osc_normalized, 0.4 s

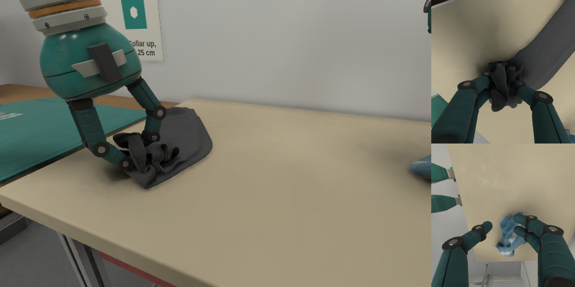R 426 -81 976, 0 1 -100, 100 -1 0, 36, tips 0 -27 146, 12 26 146, -12 26 147. L 372 220 821, 22 -11 -97, 88 -40 24, 5, tips 0 14 147, 12 -8 147, -12 -8 147. Base. Head 22 26. Camera 182 34 952, 84 33 -43, 37 -93 0

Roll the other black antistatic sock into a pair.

[0.000, 0.000, 0.000, 0.000, 0.000, 0.000, 0.43, 0.000, 0.000, 0.000, 0.000, 0.000, 0.000, 0.000, 0.000, 0.000, 0.007, -0.001, 0.018, 0.015, 0.046, 0.020, 1.00, 0.000, -0.023, -0.013, 0.000, 0.016, -0.011, 0.000, 0.015, -0.013, 0.000, 0.000, 0.000, 0.000, 0.000]
